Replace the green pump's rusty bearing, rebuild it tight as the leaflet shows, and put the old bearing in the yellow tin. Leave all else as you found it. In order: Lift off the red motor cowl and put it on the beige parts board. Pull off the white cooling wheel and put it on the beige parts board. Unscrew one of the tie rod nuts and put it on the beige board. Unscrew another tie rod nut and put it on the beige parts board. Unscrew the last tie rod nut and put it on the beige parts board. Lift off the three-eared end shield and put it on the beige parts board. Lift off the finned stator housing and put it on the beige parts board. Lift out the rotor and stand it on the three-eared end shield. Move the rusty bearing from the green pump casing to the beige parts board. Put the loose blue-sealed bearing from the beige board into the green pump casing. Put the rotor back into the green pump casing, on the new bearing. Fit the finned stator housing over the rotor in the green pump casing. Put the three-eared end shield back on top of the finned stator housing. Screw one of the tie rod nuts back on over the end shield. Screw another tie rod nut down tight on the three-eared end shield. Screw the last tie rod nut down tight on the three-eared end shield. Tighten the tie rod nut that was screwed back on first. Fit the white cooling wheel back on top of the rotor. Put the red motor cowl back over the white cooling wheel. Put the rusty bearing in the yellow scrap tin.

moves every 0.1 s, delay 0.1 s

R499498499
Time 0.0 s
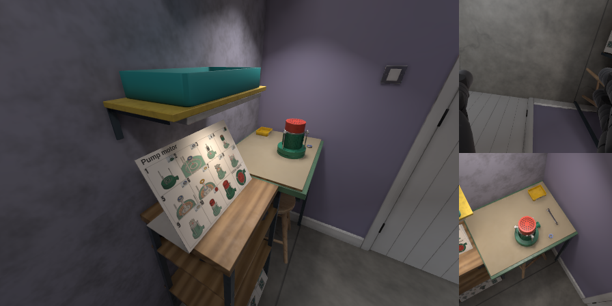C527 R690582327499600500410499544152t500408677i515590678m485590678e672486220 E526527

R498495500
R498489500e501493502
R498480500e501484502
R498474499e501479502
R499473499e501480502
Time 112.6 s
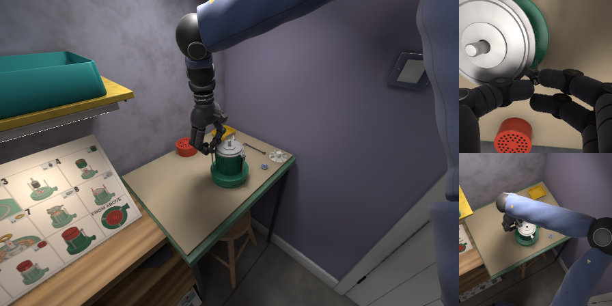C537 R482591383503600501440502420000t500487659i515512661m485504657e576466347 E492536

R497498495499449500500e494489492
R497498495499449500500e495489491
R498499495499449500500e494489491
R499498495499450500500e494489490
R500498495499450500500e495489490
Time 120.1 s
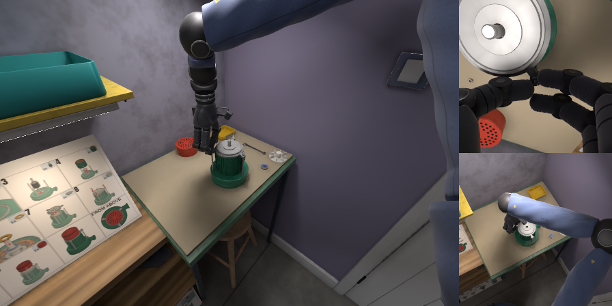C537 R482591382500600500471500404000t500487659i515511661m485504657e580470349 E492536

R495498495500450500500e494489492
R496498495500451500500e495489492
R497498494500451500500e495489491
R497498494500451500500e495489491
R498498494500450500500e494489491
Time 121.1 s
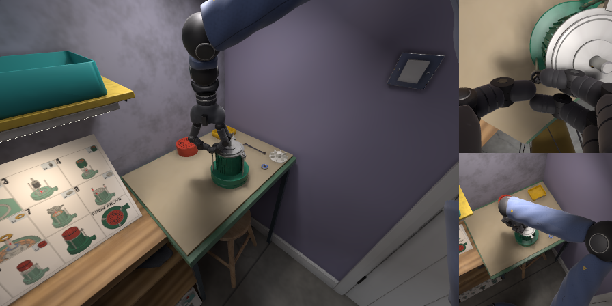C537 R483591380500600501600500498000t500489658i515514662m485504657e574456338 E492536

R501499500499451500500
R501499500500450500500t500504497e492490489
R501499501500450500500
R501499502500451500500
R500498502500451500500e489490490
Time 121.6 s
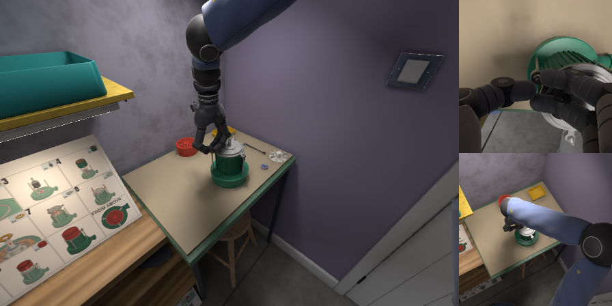C537 R485591380500600500562500578000t500489658i515514662m485504657e570450332 E492536

R500498502500455500500
R499497501500473500500
R498495500e504503503
Re506505505
hold
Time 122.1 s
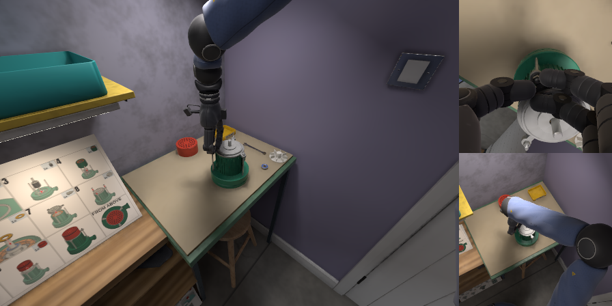C537 R486590381500600500516500599000t500490658i515513662m485504657e567446328 E492536

R499498498500500500500t500506496i500491495m500498500
hold
Rt500506497
Ri500490495
hold
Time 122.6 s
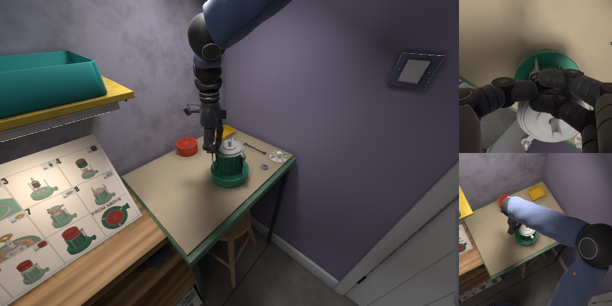C537 R485590381500600500516500599000t500490658i515513662m485504657e568447329 E492536

Rt500504498i500493497m500499500
R499497499t500501499i500498499e504504505
R499497498500505500500t500499500i500501500m500501500e511511512
R499499497500523500500t500497500i500503500m500502500e521522523
R498501496500540500500t500492500i500507499m500511501
R497501497500548500500i500505499m500511502
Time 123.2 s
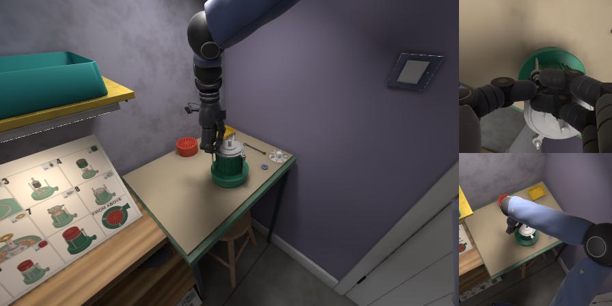C537 R485590381500600500538500593000t500489658i515514662m485505657e573451333 E492536

R496499496501548499500m500509502
R496499496501548499500i500500499m500505501
R496499497500548500500t500499501e506514512
R496500498500548500500m500501501e506514512
R496500499500549500500m500501501e504514512
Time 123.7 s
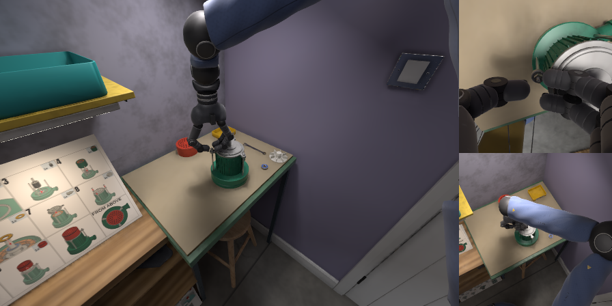C537 R484590380500600500596500527012t500482658i515517660m485516659e578459341 E492536

R496500499500549500500e504514512
R496500500500550500500e504514512
R496500500500550500500e504514512
R497500501500550500500e503514511
R497499501501550500500
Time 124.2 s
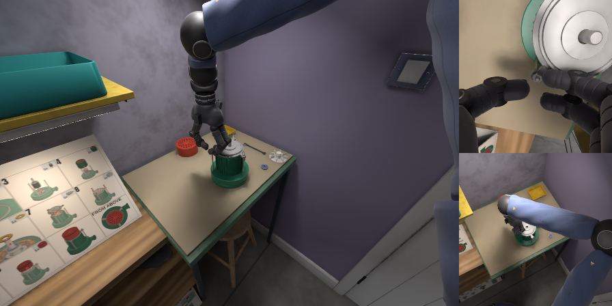C537 R482591380500600500580500439012t500482659i515517660m485517660e580466346 E492536

R497499501501550500500
R498499502500550500500e502514510
R499499502500550500500
R499499502500549500500
R500499502500550500500e503513509
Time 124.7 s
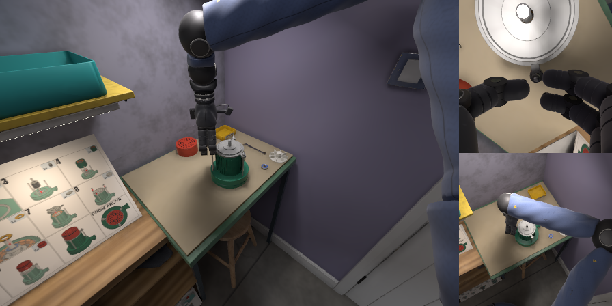C537 R482590382500600501498501400012t500482659i515517660m485517660e582472351 E492536

R501500503500550499500
R501499502500550500500
R502500501500549500500e506514508
R502499501500547500500
R501499500500531500500
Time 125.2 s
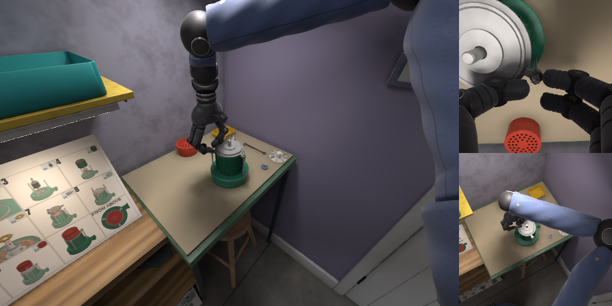C537 R483591383500600500419500441012t500482659i515517660m485517660e585479355 E492536

R500499499500512500500
hold
hold
R499499499500498499500t500504500i500497500m500496500e497494497
R499499499t500505500i500495500m500495500e495489494
